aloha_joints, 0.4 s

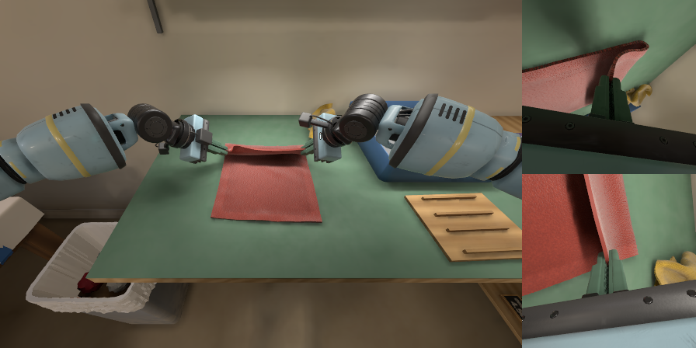R joints 119 37 -88 90 71 -54 -37, 681 -131 56, 52 33 -79, 84 -2 55, 3. L joints 118 38 -90 84 94 -40 121, 683 114 55, 44 -58 -69, 84 -2 55, 3. Torso joints 311. Base. Head 0 45. Camera 225 0 414, 71 0 -71, 0 -100 0
[2.066, 0.668, -1.576, 1.473, 1.640, -0.705, 2.108, 0.03, 2.079, 0.640, -1.536, 1.564, 1.246, -0.946, -0.646, 0.02, 0.311, 0.000, 0.000, 0.000, 0.000, 0.786]

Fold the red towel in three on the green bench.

[2.035, 0.703, -1.600, 1.552, 1.550, -0.641, 2.168, 0.04, 2.042, 0.673, -1.551, 1.649, 1.143, -0.921, -0.554, 0.01, 0.311, 0.000, 0.000, 0.000, 0.000, 0.783]
